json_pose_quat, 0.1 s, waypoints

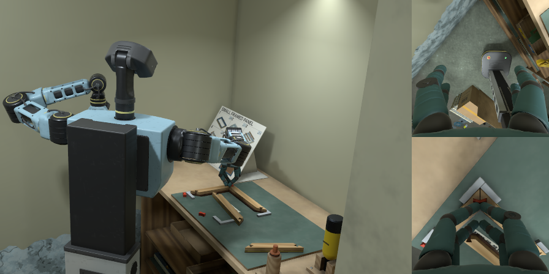R 616 -252 55, 0 0 -100, -3 -100 0, 0, tips 18 -8 131, 19 7 131, -19 5 131, -19 -11 131. L 333 241 280, 0 0 -100, 0 -100 0, 112, tips 19 66 131, 19 -66 131, -19 -66 131, -19 66 131. Base. Camera -1313 -617 886, 92 23 -30, 26 -96 6
{"right": {"position": [0.616, -0.252, 0.055], "rotation": [0.000, -1.000, 0.016, 0.001], "gripper": 0.000, "thumb": [0.018, -0.008, 0.131], "index": [0.019, 0.007, 0.131], "middle": [-0.019, 0.005, 0.131], "ring": [-0.019, -0.011, 0.131]}, "left": {"position": [0.333, 0.241, 0.280], "rotation": [0.000, -1.000, 0.000, 0.001], "gripper": 0.112, "thumb": [0.019, 0.066, 0.131], "index": [0.019, -0.066, 0.131], "middle": [-0.019, -0.066, 0.131], "ring": [-0.019, 0.066, 0.131]}, "base": [0.000, 0.000, 0.000]}

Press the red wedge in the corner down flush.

{"right": {"position": [0.615, -0.252, 0.043], "rotation": [-0.003, -1.000, 0.020, 0.002], "thumb": [0.019, -0.007, 0.131], "index": [0.019, 0.004, 0.130], "middle": [-0.019, 0.002, 0.130], "ring": [-0.019, -0.007, 0.130]}, "left": {"position": [0.333, 0.240, 0.280]}}
